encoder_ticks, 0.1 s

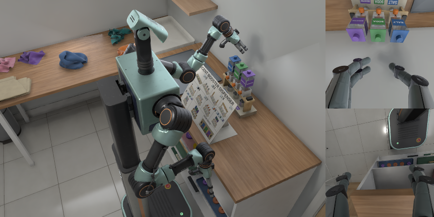R joints -40 8 135 0 -95 -80, 206 -280 40, 0 -11 -99, 9 99 -11, 126, tips 0 -75 146, 12 74 147, -12 74 147. L joints 50 -5 95 -3 -106 -95, 689 203 417, 63 -3 -78, 9 100 3, 40, tips 0 29 145, 12 -28 147, -12 -28 147. Torso joints 830. Base. Camera -216 -892 1315, 24 66 -71, 92 -40 -6
1589,2139,3586,2044,969,1139,126,0,-75,146,12,74,147,-12,74,147,2621,1993,3126,2013,840,969,40,0,29,145,12,-28,147,-12,-28,147,830,0,0,2048

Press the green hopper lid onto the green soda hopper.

1590,2138,3585,2044,969,1138,126,0,-75,146,12,74,147,-12,74,147,2605,1995,3176,2016,839,967,40,0,29,145,12,-28,147,-12,-28,147,830,0,0,2048
